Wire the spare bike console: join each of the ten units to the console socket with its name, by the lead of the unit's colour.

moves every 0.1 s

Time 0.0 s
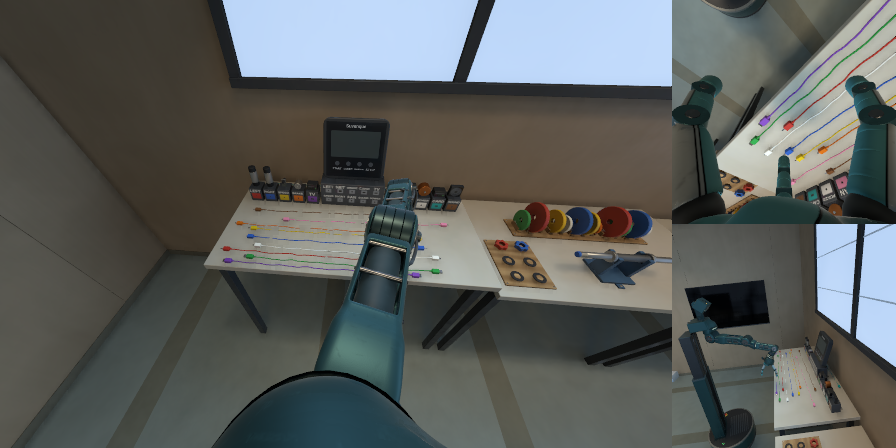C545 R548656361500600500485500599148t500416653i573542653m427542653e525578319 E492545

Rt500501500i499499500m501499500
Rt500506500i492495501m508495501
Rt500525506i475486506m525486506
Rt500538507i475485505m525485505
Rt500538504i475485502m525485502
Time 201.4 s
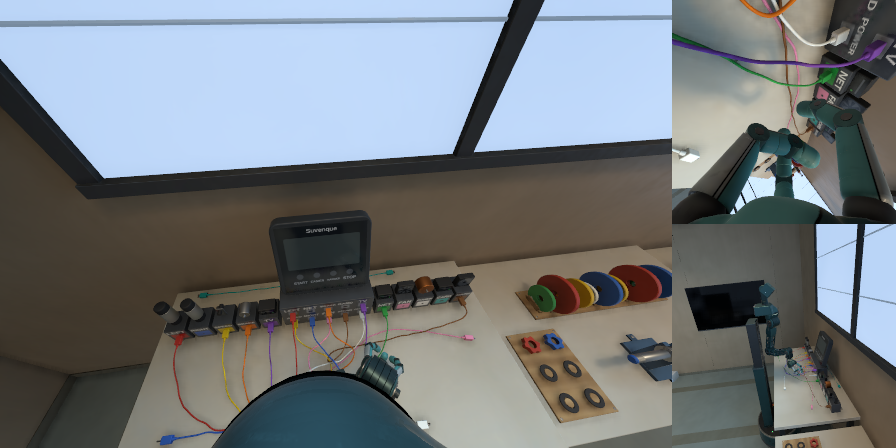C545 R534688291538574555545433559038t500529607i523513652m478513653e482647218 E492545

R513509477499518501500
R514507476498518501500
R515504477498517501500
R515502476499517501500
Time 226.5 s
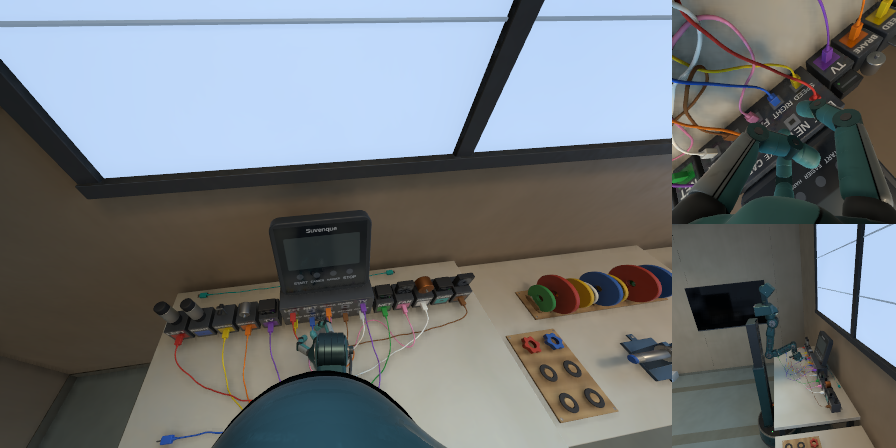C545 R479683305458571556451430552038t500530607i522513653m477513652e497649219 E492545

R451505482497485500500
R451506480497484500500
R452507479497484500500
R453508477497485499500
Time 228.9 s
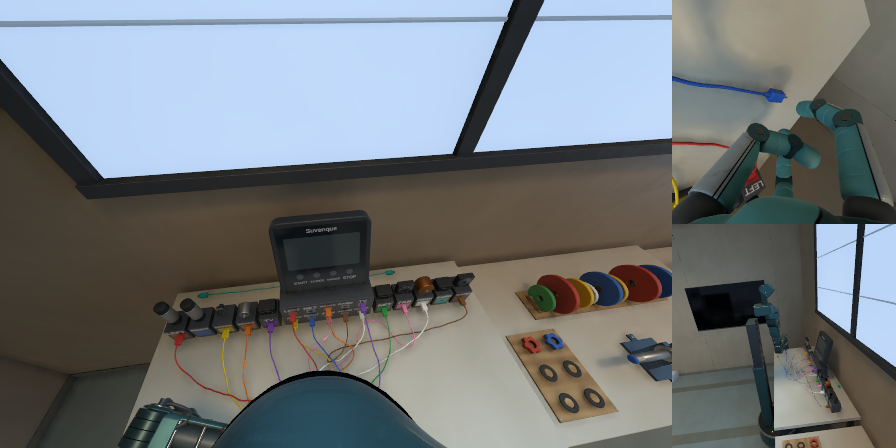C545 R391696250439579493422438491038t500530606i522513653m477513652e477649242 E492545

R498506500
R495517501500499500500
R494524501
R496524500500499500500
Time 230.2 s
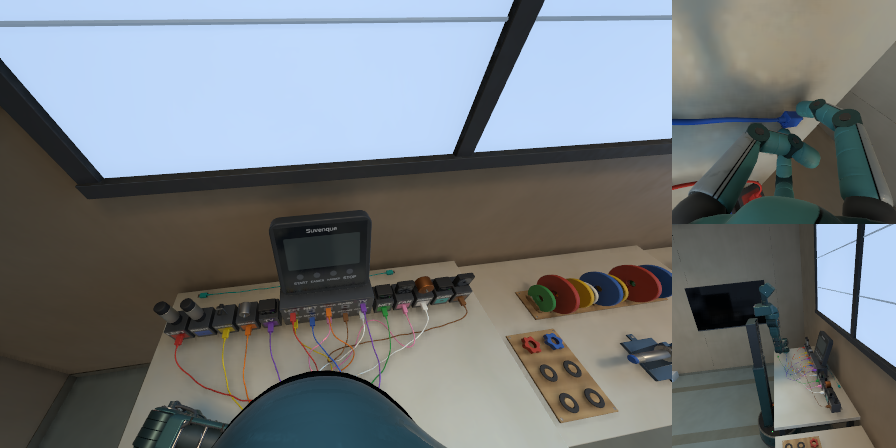C545 R388709250439579493422438490035t500530607i520512653m479512652e475648242 E492545

Ri479488488m521488488
Ri479488486m521488486
Ri480488486m520488486
hold
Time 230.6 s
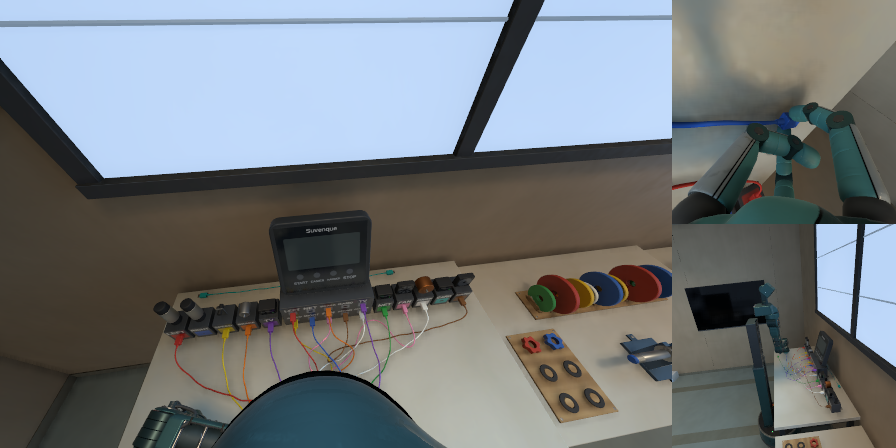C545 R388709250439579493422438490025t500530606i514508650m485508649e475648242 E492545

hold
hold
hold
R500485500500504500500
R501471501500509500500
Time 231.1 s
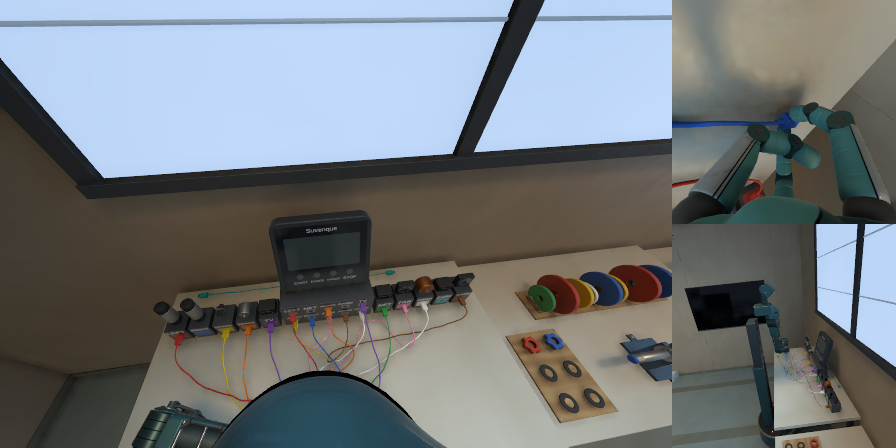C545 R388707250439579494422438492025t500530606i514508650m486508649e475648242 E492545

R501470504500514500500
R501477508500517500500
R500484513500519501500
R499489518501519501500
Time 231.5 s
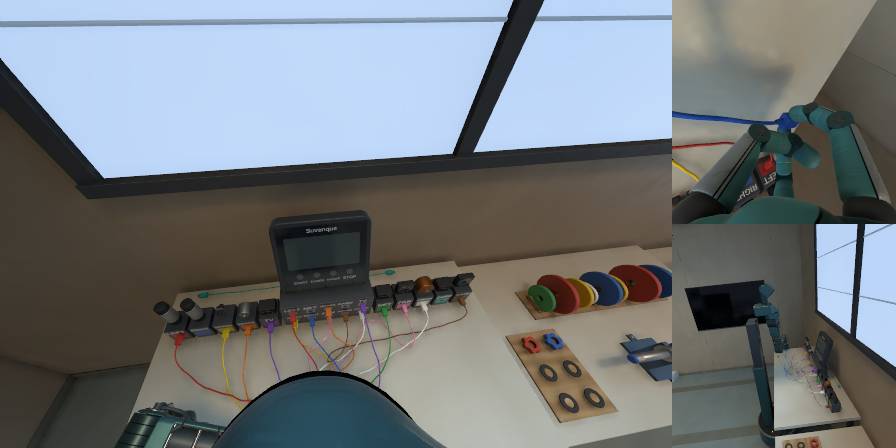C545 R389697254439578509422438510025t500530607i514508650m486508649e475648242 E492545

R499493521501519500500
R499496522500519500500
R500498522500519500500
R500498522501519500500
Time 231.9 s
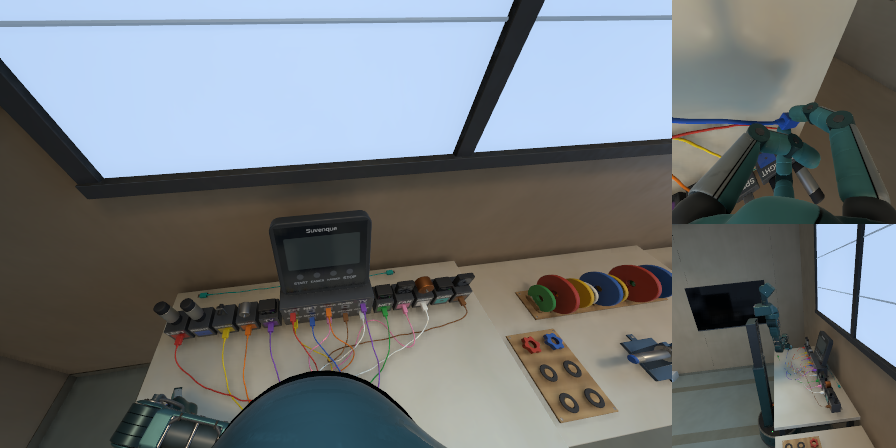C545 R389695264444578526428438532025t500530606i514508650m486508649e473648243 E492545

R500498522501519500500
R499499522500519501500
R498501522500518501500
R499502522501518500500
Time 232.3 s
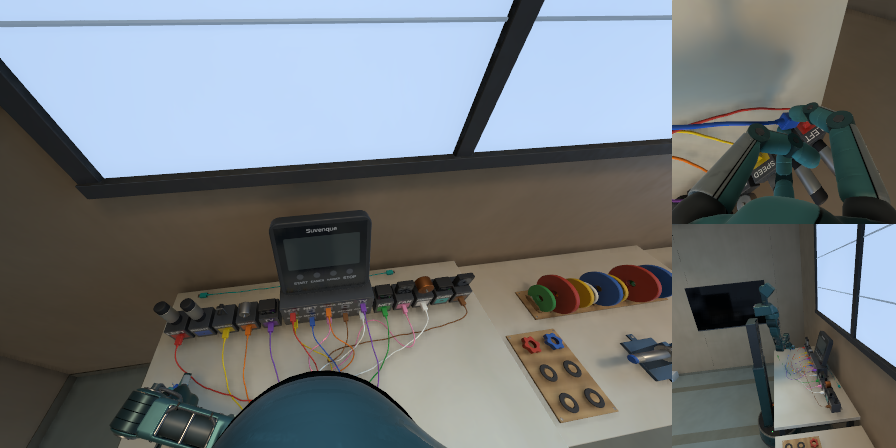C545 R389694274453578541440437550025t500530607i514508650m486508649e469646245 E492545

R499503522501519500500
R499504522500519500500
R498505522500519501500
R498506522501519501500
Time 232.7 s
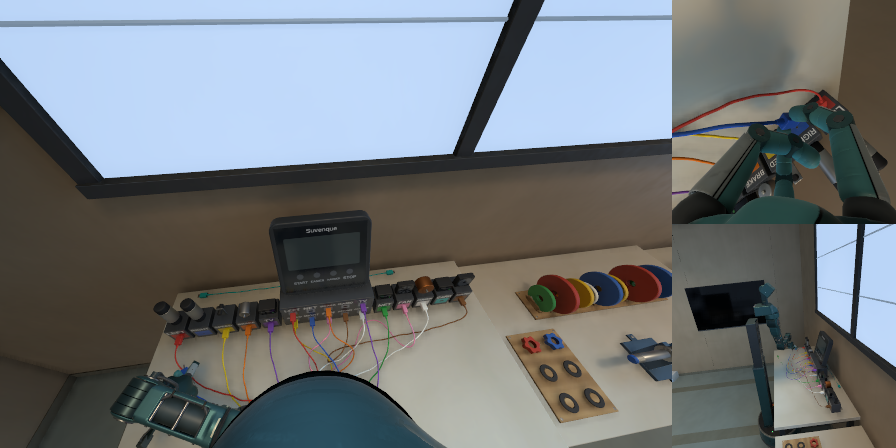C545 R388696284466577554457437564025t500530606i514508650m486508649e464644247 E492545

R498507523501519500500
R497507522500518500500
R496508522500518501500
R495509522501518501500
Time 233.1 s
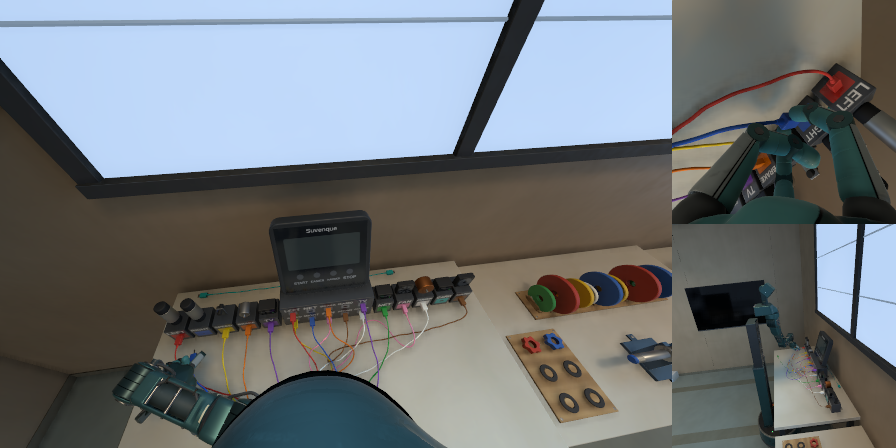C545 R388699294482577561477436573025t500530607i514508650m486508649e457640251 E492545

R495510523501515500500
R496510523500510500500
R498506515
hold
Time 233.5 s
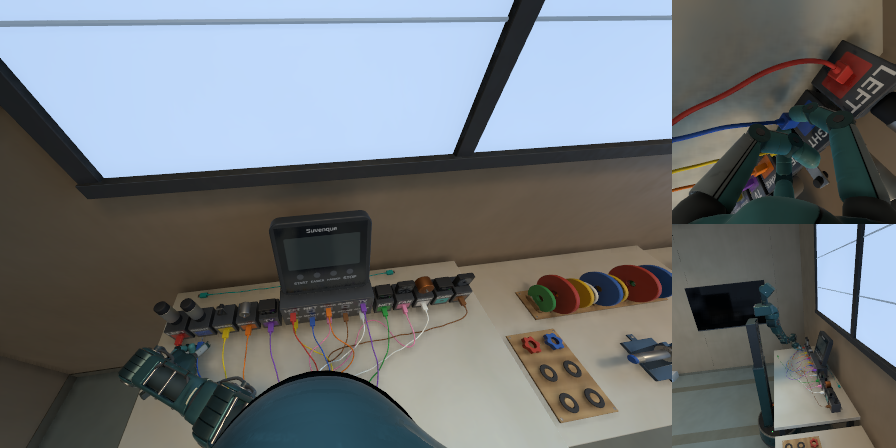C545 R386703302492576564489436576025t500530606i514508650m486508649e450634256 E492545

R500500500500500500500
hold
hold
hold
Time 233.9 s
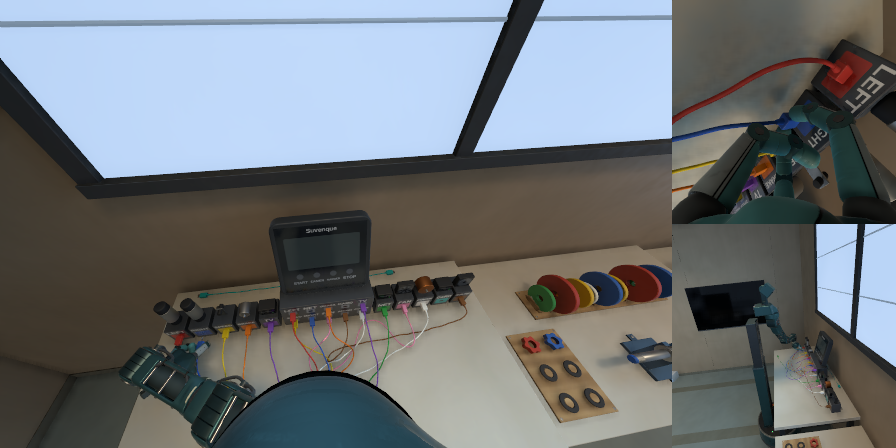C545 R386703303492576564489436576025t500530606i514508650m486508649e449634257 E492545

hold
R500500505500500502500
R499500510501499504500
R498500515
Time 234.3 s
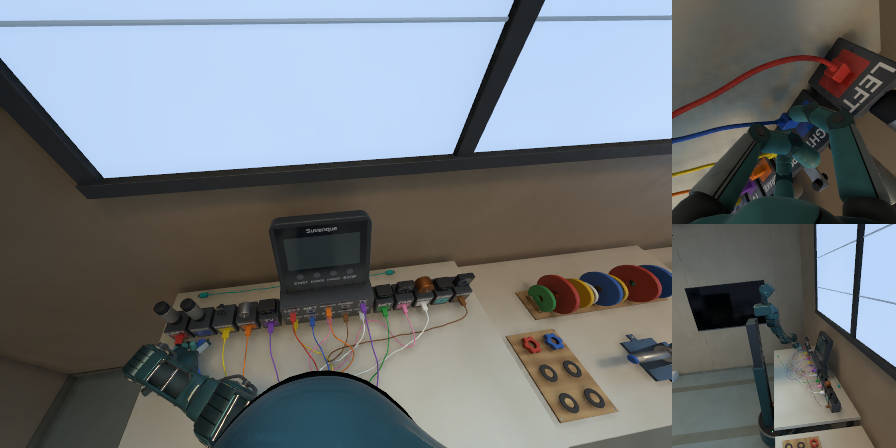C545 R386703305490576564490435575025t500530606i514508650m486508649e450635257 E492545

R498500518500500501500
R498500516499500504500
R497500515500500506500
R497500513501500502500
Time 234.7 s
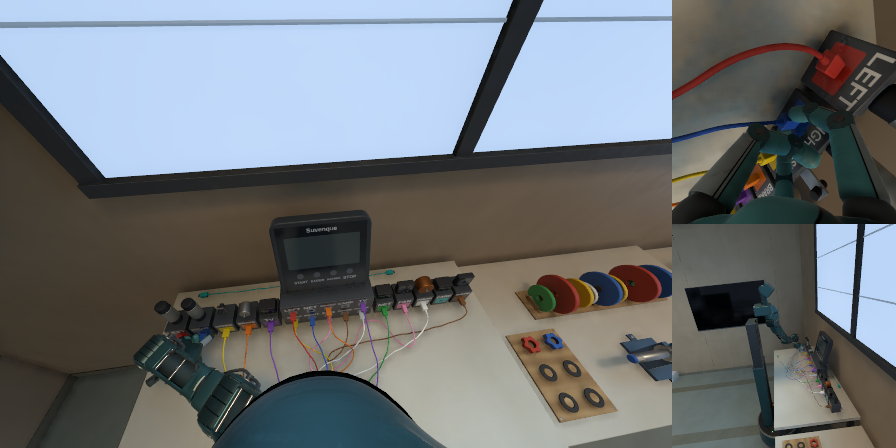C545 R385704310486576564493435576025t500530606i513508649m485508649e450635261 E492545

R497499512501500496500
R496500512501500492500
R497500513502500492500
R497500513501500499500
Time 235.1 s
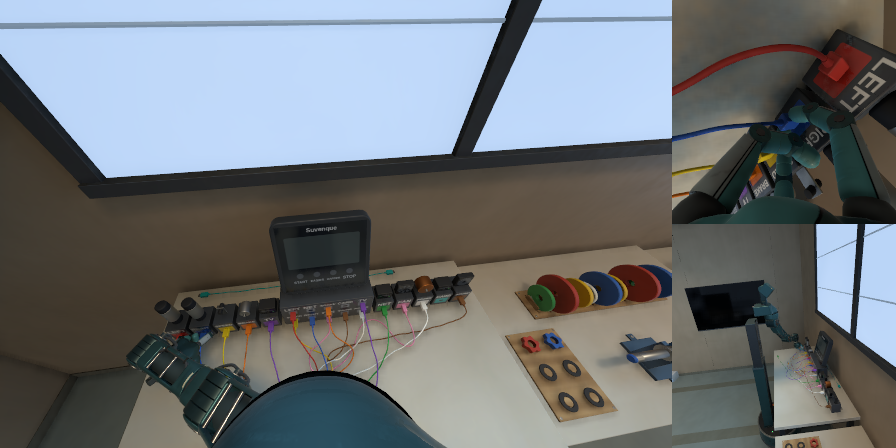C545 R385704311493576565487435575025t500530607i513508648m485509648e444630263 E492545

R498500511499500506500
R499500510499500509500
R499500510500500508500
R498500511500500502500
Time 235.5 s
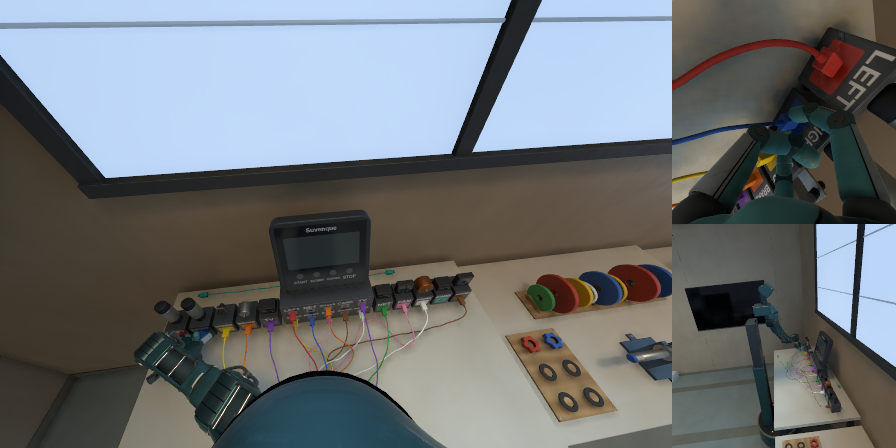C545 R385704311486576564493435576025t500530606i513508648m485509648e449634262 E492545

R498500511501500496500
R497500511502500492500
R497500510502500492500
R498500507501500499500
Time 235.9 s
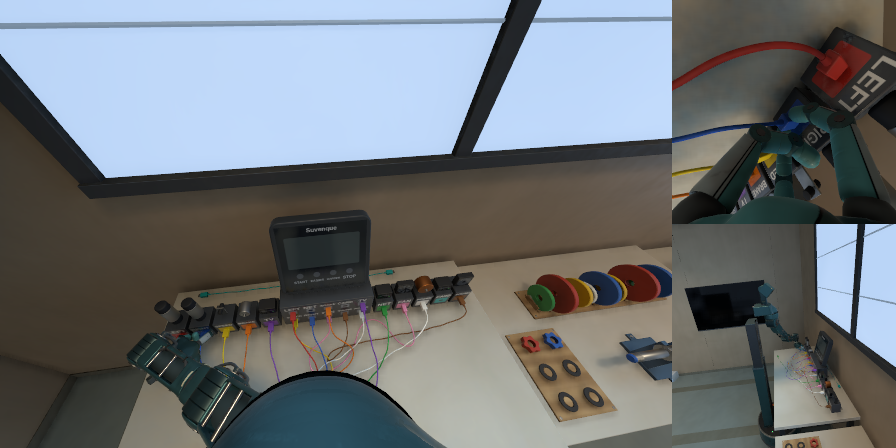C545 R385704312493576565487435575025t500529607i513508648m485508648e444629263 E492545

R499499504500500505500
R500499504499500505500
hold
hold
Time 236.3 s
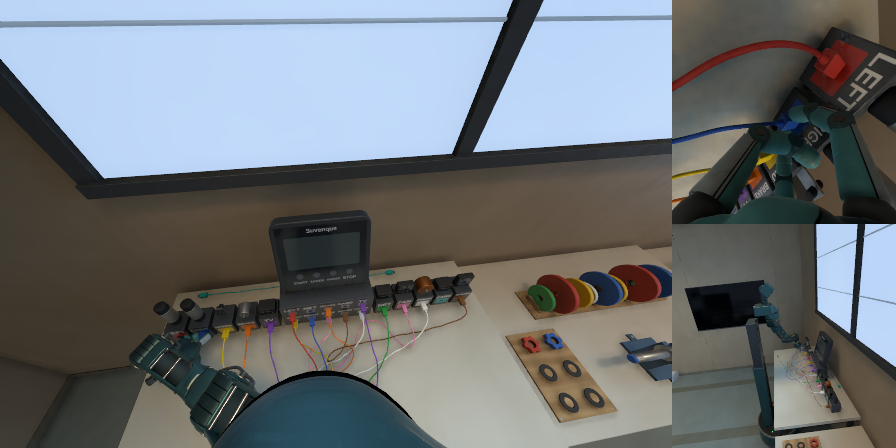C545 R385703310490576564490435575025t500530606i513508648m485509648e448632261 E492545

Ri497498497m504498496
Ri510506497m490506497
hold
Ri510506497m490506497
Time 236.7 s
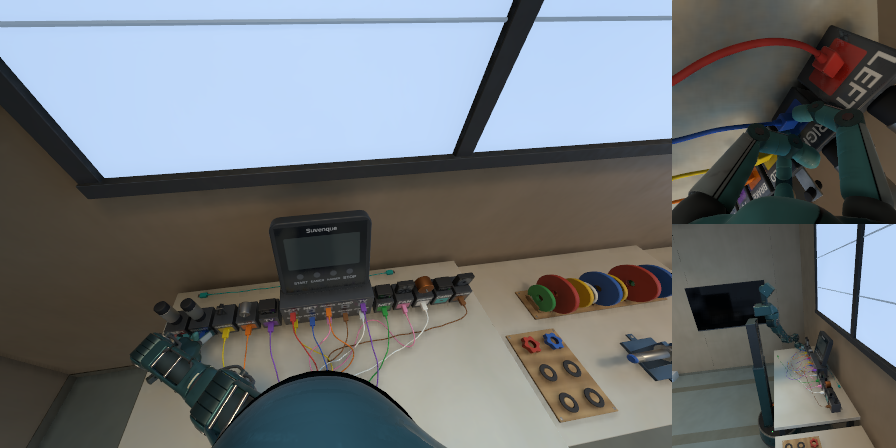C545 R385703311490576565490435575034t500530607i519511646m479512645e448632261 E492545

Ri507504503m493504503
Ri502501505m499500505
Ri493496503m508495503
Ri490494502m510494502
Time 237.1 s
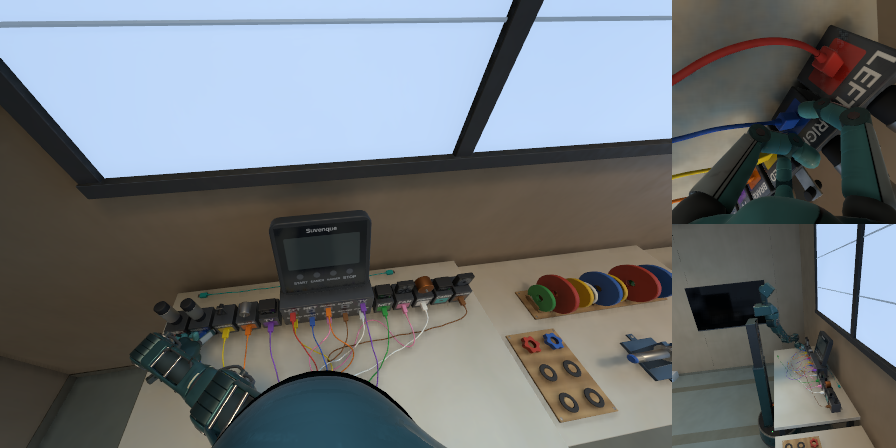C545 R385703311490576565490435575039t500530606i523513649m477513649e448632261 E492545

Ri493496503m507496503
Ri501501503m499501503
Ri505503502m494504503
Ri510506501m488507503
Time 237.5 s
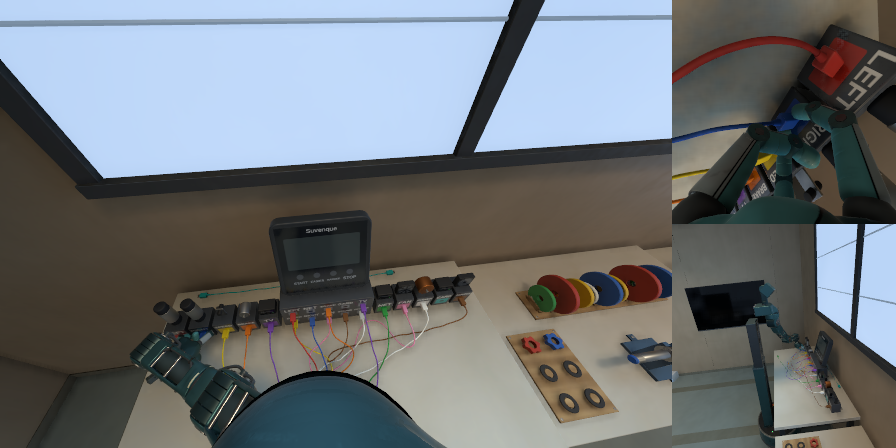C545 R385703311490576564490435575031t500530606i518510651m482510651e448632261 E492545

R500499497i513507501m485509503
R502492485500498500500i513508500m484509502
R505485472500495500500i504502500
R508483466501489501500i496497500m502499499
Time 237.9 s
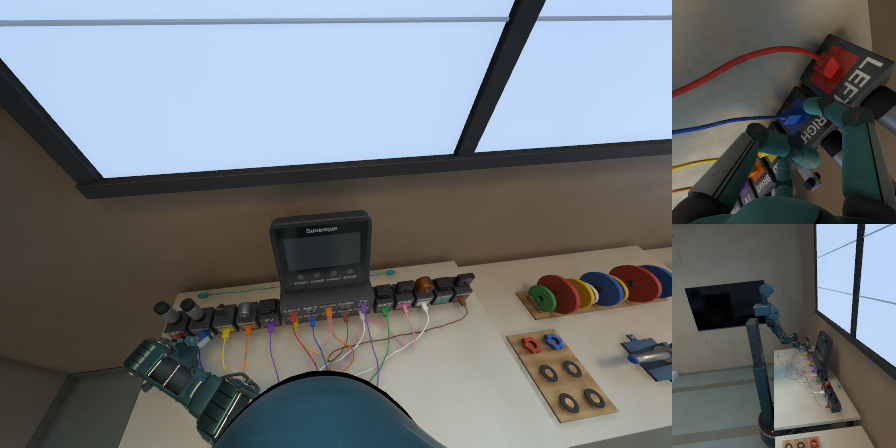C545 R386700304487576564488435575053t500530606i531518652m466520654e452636256 E492545

R508483468501484501500i492496500m509495499
R508485470501482500500m511494499
R507487471501482500500i496498500
R508491471500482500500m504497500
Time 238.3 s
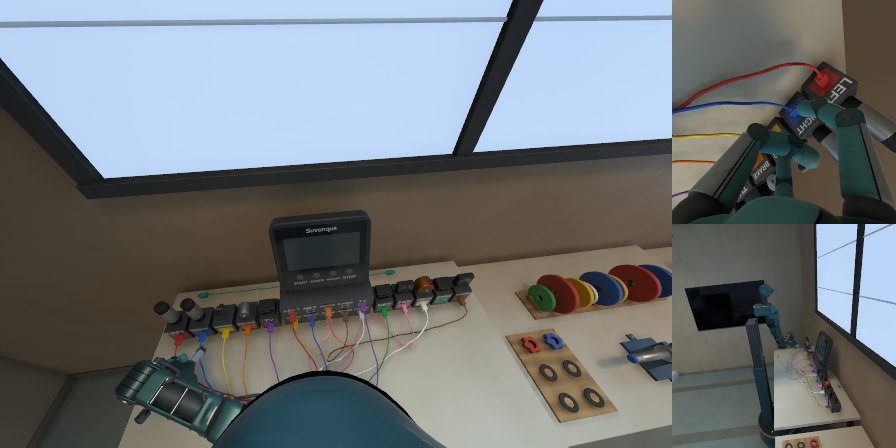C545 R388693291471575560470433569040t500530606i523513652m476514652e463643249 E492545

R509493471500481500500
R510495470501481500500
R510497470501482500500
R511499470501482500500
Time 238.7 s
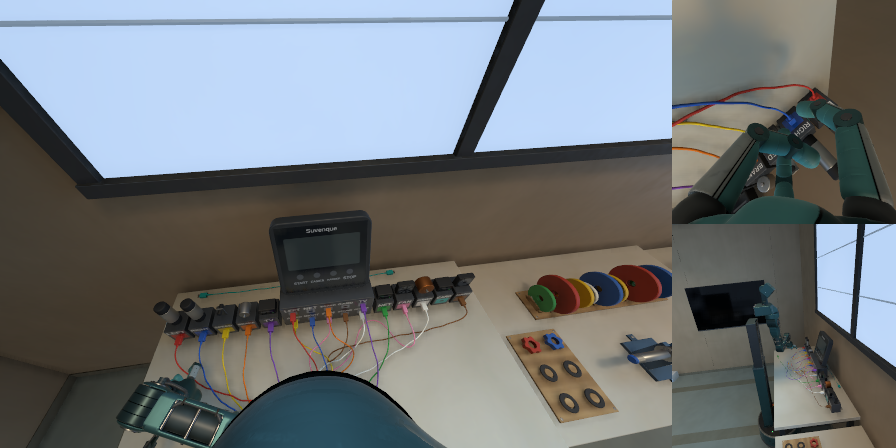C545 R392691278455574550453433557037t500530607i522513652m478513653e473648244 E492545

R510501471500482500500
R510501471500482500500
R510501471500482501500
R510501471501482501500
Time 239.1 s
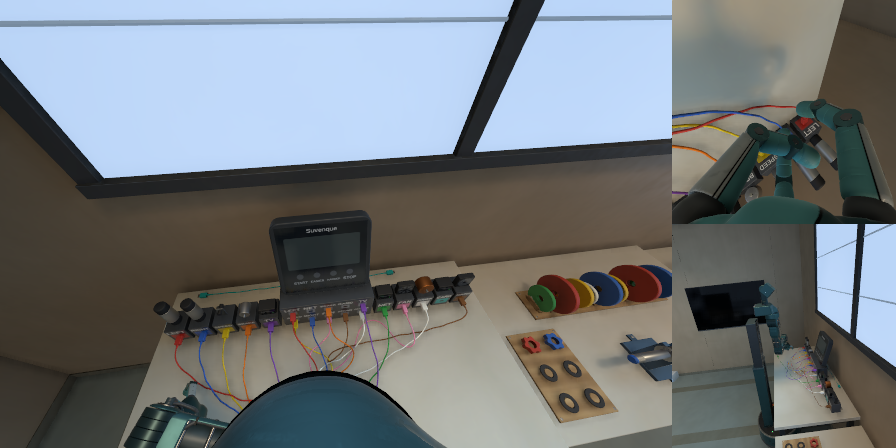C545 R396691264443574536439432542037t500530606i522513652m478513653e483650241 E492545

R510500471501482500500
R510500471500482500500
R510501471500482500500
R509503471500481500500
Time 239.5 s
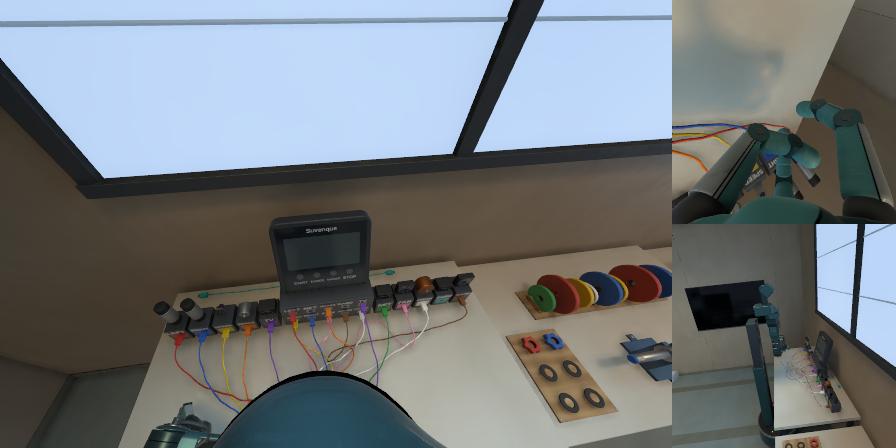C545 R400691251435573520431432523037t500530607i522513652m478513653e490651239 E492545

R508504472501481501500
R509505472501482501500
R509506472500482500500
R509507472500482500500
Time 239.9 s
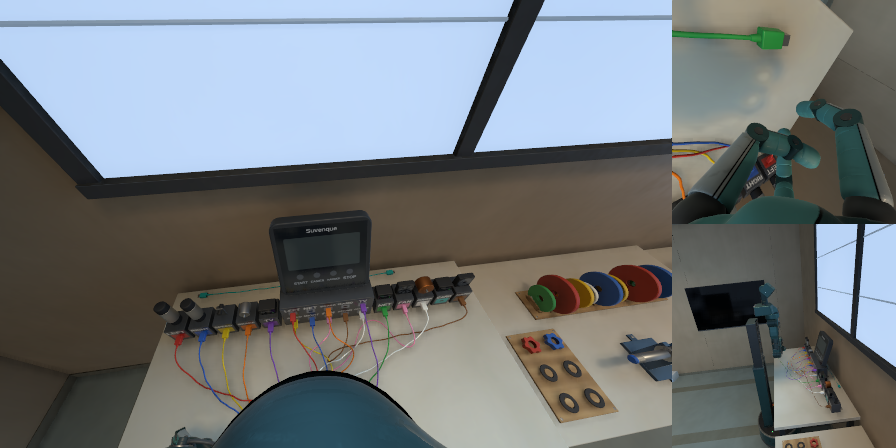C545 R404693238431573502427431503037t500530606i522513652m478513653e496651239 E492545

R508507472500482500500
R508508473500483500500
R506508475500485500500
R504505484500491500500
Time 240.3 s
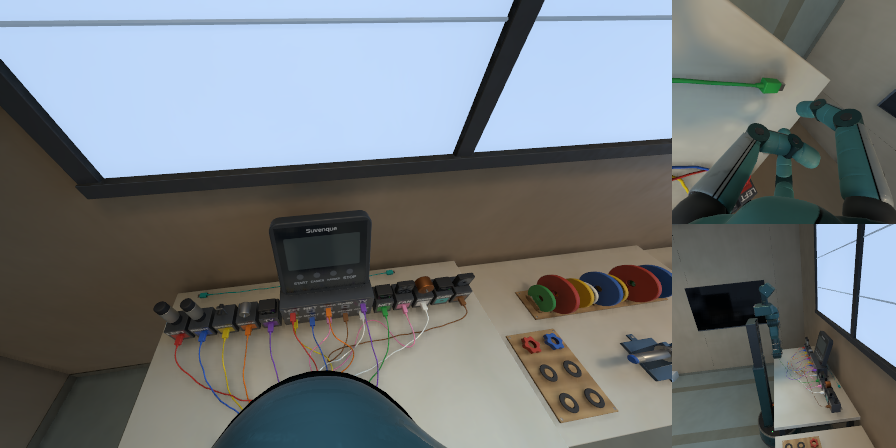C545 R407697226433573486429431484037t500530606i522513652m478513653e499651239 E492545

hold
hold
hold
R502510501500498500500
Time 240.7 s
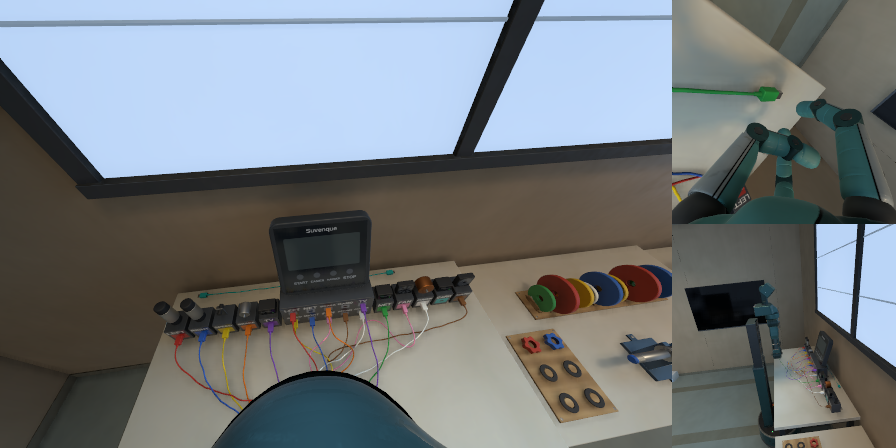C545 R408697225433573484430431482037t500530606i522513652m478513653e499651239 E492545

R504521501500495500500
R503524501500495500500
R501521501500496500500
R500517501
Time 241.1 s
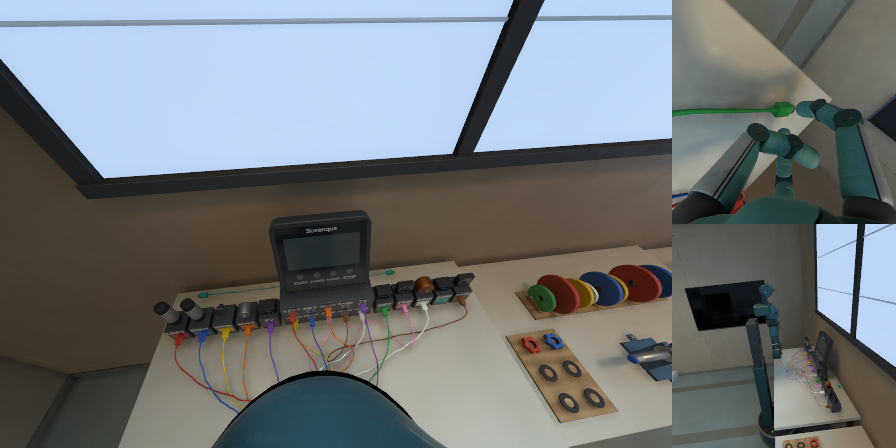C545 R409706225434573479431431478037t500530606i522513652m478513653e500651239 E492545

R500512500
R500506500
hold
hold
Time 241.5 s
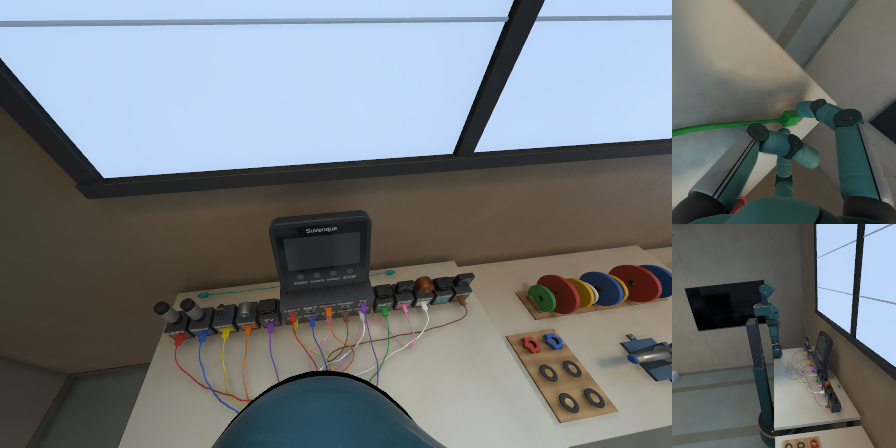C545 R409709225434573479431431477037t500530607i522513652m478513653e500651239 E492545

hold
R500500500i487493499m513493499
Ri479488488m521488488
Ri479488488m521488488
Ri479488486m521488486
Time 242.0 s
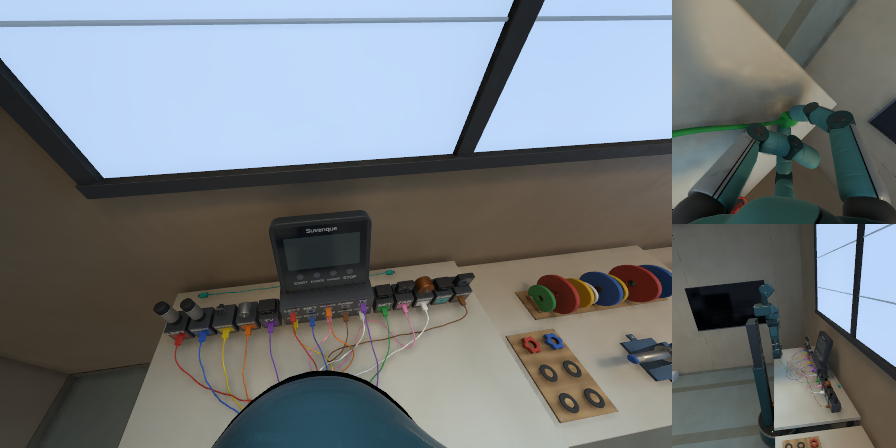C545 R409709225434573479431431478025t500530606i514508649m485508650e500651239 E492545

Ri480488486m520488486
hold
hold
hold
hold
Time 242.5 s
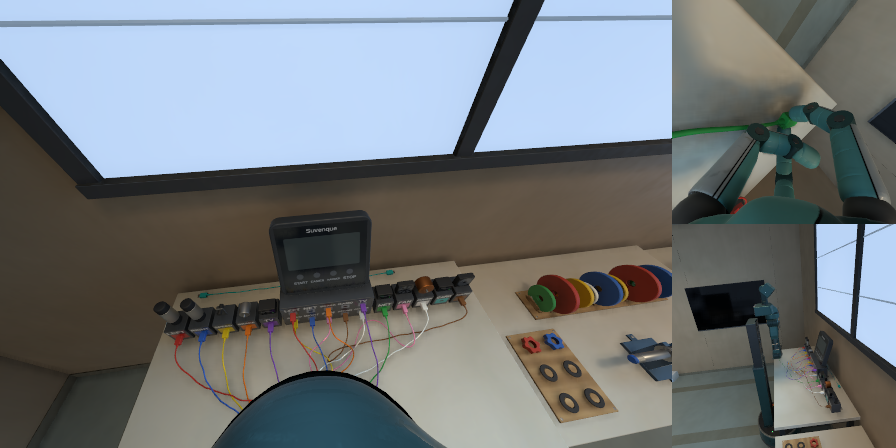C545 R409709225434573479431431478025t500530606i514508649m486508650e500651239 E492545

R502482503500504499500
R504465508501508498500
R510467519501513496500
R515478530501516495500
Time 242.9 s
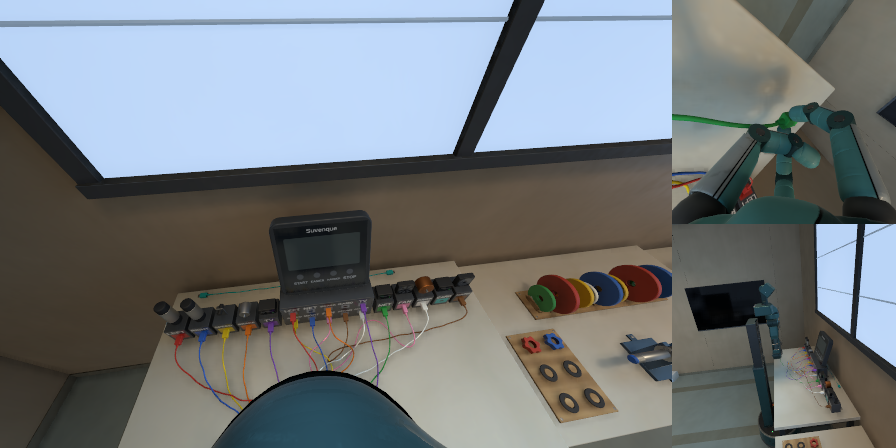C545 R411699229435575487427434485025t500530606i514508649m486508650e501651239 E492545

R518487537501518495500
R519492539501518495500
R520495539500519496500
R521497539500519498500
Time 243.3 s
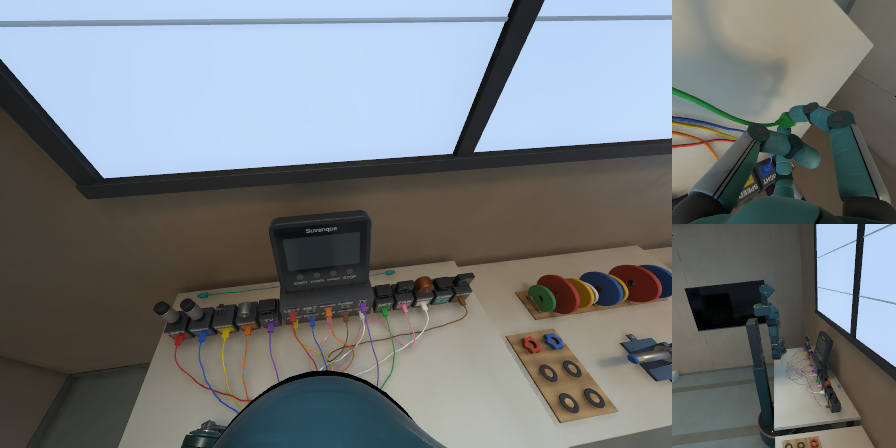C545 R419695246439579505421439505025t500530606i514508649m486508650e505651238 E492545

R523498538501519500500
R525498537501519501500
R527499536501519501500
R529499535501519500500
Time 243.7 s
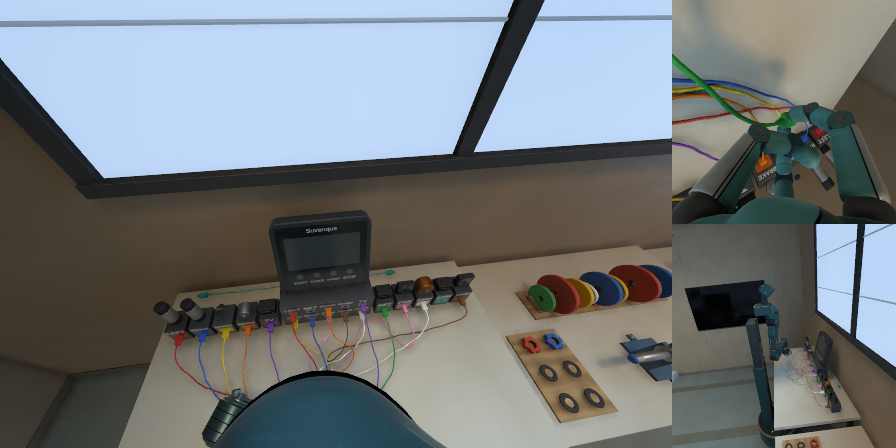C545 R430694263443579522426439527025t500530606i514508649m486508650e511650233 E492545

R531499533501519500500
R532498532501519500500
R530496533501519500500
R528494534502519501500
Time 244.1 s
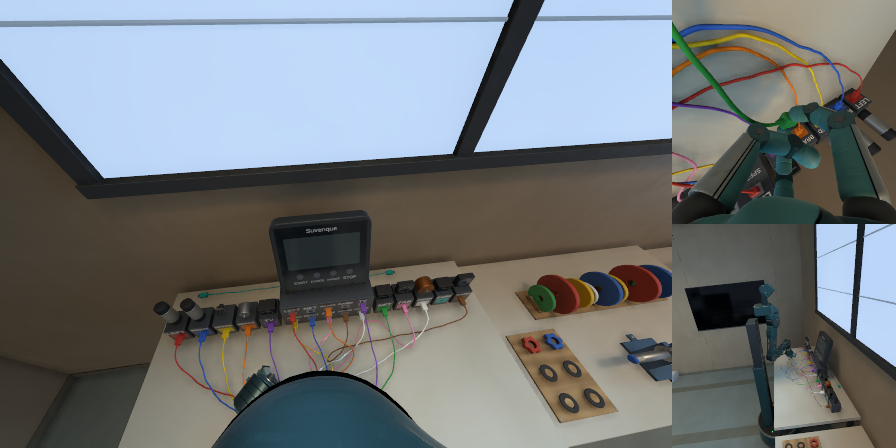C545 R444693278451579537436438546025t500530606i514508649m486508650e514649227 E492545

R525491535503518502500
R522488535504518503500
R519486535505518504500
R519485534506518504500
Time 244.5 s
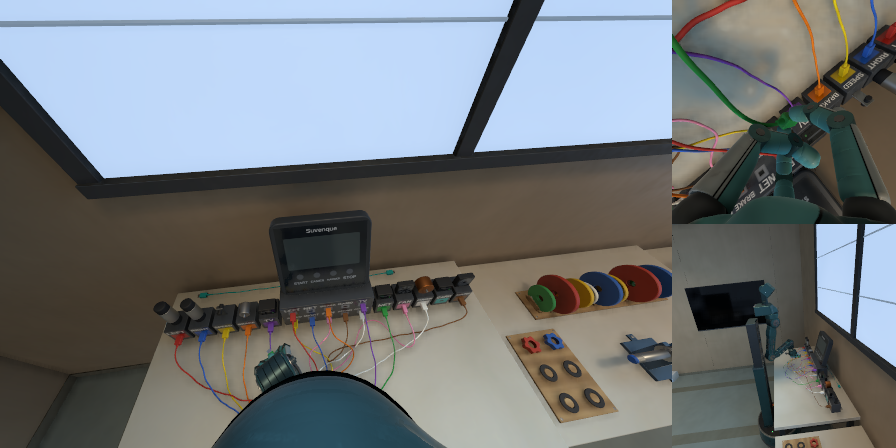C545 R454688294459574553454433558025t500530606i514508649m486508650e510649223 E492545

R523486532506518504500
R529487527504518503500
R536491516501519500500
R540497507498519498500
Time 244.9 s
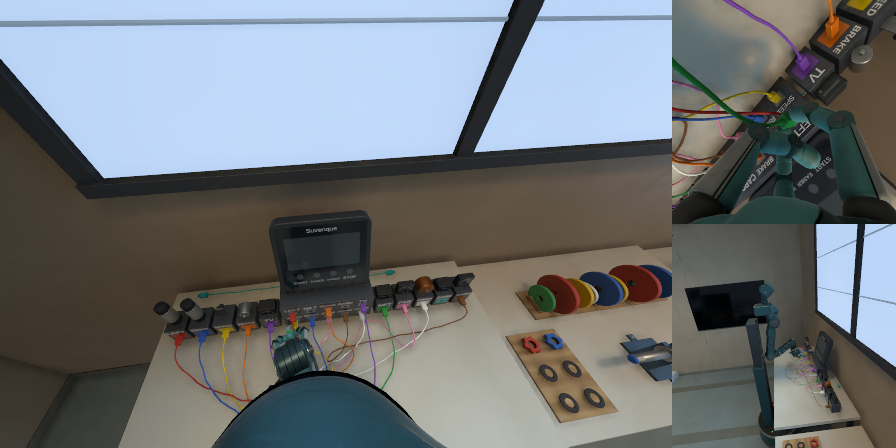C545 R467683305473570566473428564025t500530606i514508649m486508650e505649221 E492545

R536504509498518498500
R528509517500516499500
R514512523501512500500
R502512523501507500500
